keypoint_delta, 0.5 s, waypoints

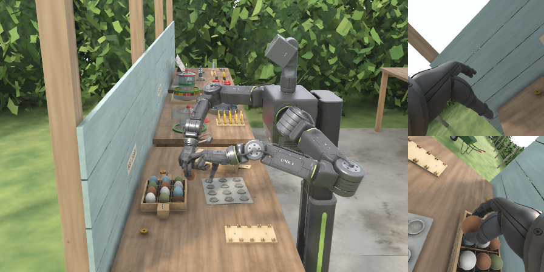R -57 743 1718, 1 100 1, -29 1 -96, 35, tips 13 14 105, 20 62 105, 5 62 106, -9 36 47, -18 35 43. L -16 561 1303, -57 82 4, 82 57 -5, 81, tips 13 11 103, 20 -89 104, 5 -90 105, -8 -34 56, -18 -32 50. Base. Camera 882, 0 32 95, 100 0 0

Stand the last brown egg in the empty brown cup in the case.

R448550446504501479492500517t501517497i499493499m500492498r500500500l501499501 L500500500t500500500i500500500m500500500r500500500l501500500
